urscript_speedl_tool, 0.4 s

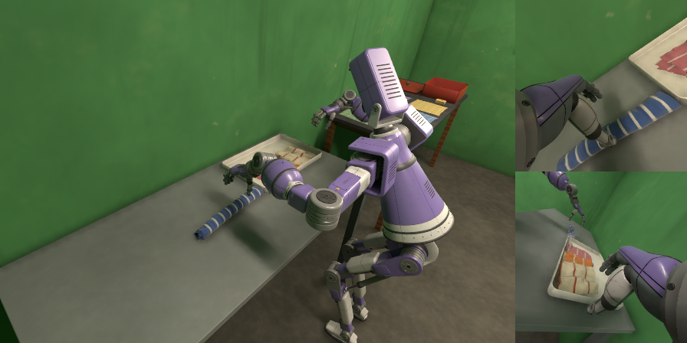R 386 715 1541, -36 91 -21, -79 -42 -44, 73, tips 15 3 125, 21 90 126, 4 91 125, -12 91 122. L -39 738 989, -10 99 9, 76 14 -64, 84, tips 15 3 124, 21 -96 125, 4 -96 125, -12 -96 122. Base. Camera 1702, 3 56 83, 100 -5 0

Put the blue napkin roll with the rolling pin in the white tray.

speedl(in_tool([0.005, -0.010, -0.005, -0.04, -0.02, 0.03]), a=5) # right
rq_move(61) # right
set_thumb([0.000, 0.000, 0.000]) # right
set_index([0.000, 0.000, 0.000]) # right
set_middle([0.000, 0.000, 0.000]) # right
set_ring([0.000, 0.000, 0.000]) # right
speedl(in_tool([-0.078, 0.006, 0.043, 0.00, -0.01, -0.12]), a=5) # left
rq_move(32) # left
set_thumb([0.000, 0.000, 0.000]) # left
set_index([0.000, 0.000, 0.000]) # left
set_middle([0.000, 0.000, 0.000]) # left
set_ring([0.000, 0.000, 0.000]) # left
set_base([0.000, 0.000, 0.000])
